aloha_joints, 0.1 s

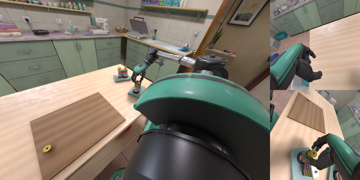R joints 83 106 -86 78 134 -79 -91, 317 -595 923, 0 1 -100, 56 83 1, 29, tips 15 25 124, 24 69 125, 6 69 125, -10 40 61, -21 39 56. L joints 83 76 -67 106 81 -60 35, 549 302 1001, 0 -26 -97, -100 0 0, 31, tips 15 -15 124, 15 -79 125, 6 -44 74, -10 -40 66, -21 -39 60. Torso joints 232. Base. Head -61 36. Camera 103 -77 1293, 31 -71 -63, -87 -49 12
[1.449, 1.327, -1.174, 1.846, 1.418, -1.047, 0.619, 0.32, 0.015, -0.015, 0.124, 0.015, -0.079, 0.125, 0.006, -0.044, 0.074, -0.010, -0.040, 0.066, -0.021, -0.039, 0.060, 1.451, 1.855, -1.497, 1.364, 2.340, -1.385, -1.586, 0.30, 0.015, 0.025, 0.124, 0.024, 0.069, 0.125, 0.006, 0.069, 0.125, -0.010, 0.040, 0.061, -0.021, 0.039, 0.056, 0.232, 0.000, 0.000, 0.000, -1.063, 0.624]

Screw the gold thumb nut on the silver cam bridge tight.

[1.449, 1.327, -1.174, 1.845, 1.419, -1.047, 0.619, 0.33, 0.015, -0.015, 0.124, 0.015, -0.079, 0.125, 0.006, -0.044, 0.074, -0.010, -0.040, 0.066, -0.021, -0.039, 0.059, 1.443, 1.664, -1.440, 1.151, 2.240, -1.721, -1.965, 0.31, 0.015, 0.025, 0.124, 0.024, 0.070, 0.125, 0.006, 0.069, 0.125, -0.010, 0.040, 0.064, -0.021, 0.039, 0.058, 0.232, 0.000, 0.000, 0.000, -1.060, 0.623]
